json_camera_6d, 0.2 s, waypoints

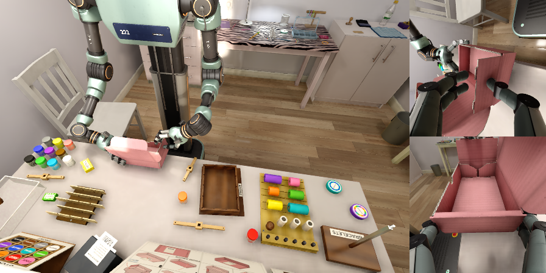R -381 73 997, 88 41 23, -17 73 -66, 115, tips 0 -66 146, 12 66 146, -12 66 147. L -197 33 917, -77 34 54, 63 59 51, 29, tips 0 23 145, 12 -23 147, -12 -23 147. Base. Camera 817, 1 -67 -74
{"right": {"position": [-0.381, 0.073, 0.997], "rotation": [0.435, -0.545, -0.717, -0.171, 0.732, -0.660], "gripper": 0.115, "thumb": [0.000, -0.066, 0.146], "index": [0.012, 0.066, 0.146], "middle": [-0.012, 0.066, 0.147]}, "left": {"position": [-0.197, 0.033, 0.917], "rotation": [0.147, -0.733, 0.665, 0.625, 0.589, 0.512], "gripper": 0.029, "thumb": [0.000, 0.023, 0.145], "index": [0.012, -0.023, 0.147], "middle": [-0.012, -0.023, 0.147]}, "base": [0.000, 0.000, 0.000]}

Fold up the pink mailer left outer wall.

{"right": {"position": [-0.379, 0.072, 0.997], "rotation": [0.444, -0.547, -0.710, -0.164, 0.730, -0.664], "gripper": 0.101, "thumb": [0.000, -0.042, 0.150], "index": [0.012, 0.046, 0.150], "middle": [-0.012, 0.048, 0.150]}, "left": {"position": [-0.154, 0.043, 0.905], "rotation": [0.159, -0.731, 0.664, 0.631, 0.593, 0.501], "gripper": 0.027, "thumb": [0.000, 0.022, 0.145], "index": [0.012, -0.023, 0.146], "middle": [-0.012, -0.023, 0.146]}, "base": [0.000, 0.000, 0.000]}
